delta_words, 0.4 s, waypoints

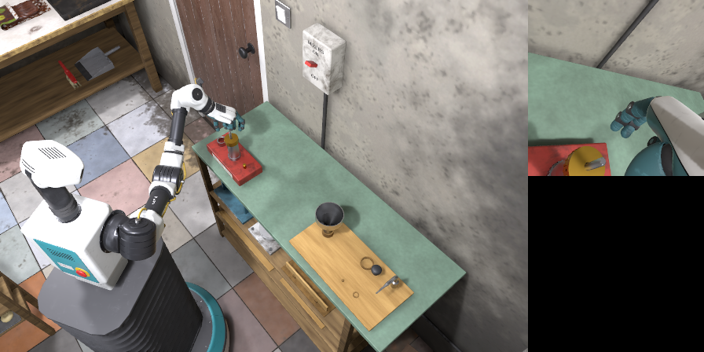R -225 1270 1163, 0 100 -1, 100 0 5, 70, tips 15 4 124, 24 89 125, 6 89 125, -10 40 66, -22 39 60. Base. Camera 1496, -6 81 59, 100 7 0

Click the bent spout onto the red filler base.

R left 2 away 1 tipaway 0 open 1t500500500i500500500m500500500r500500499l500500500 B491474492
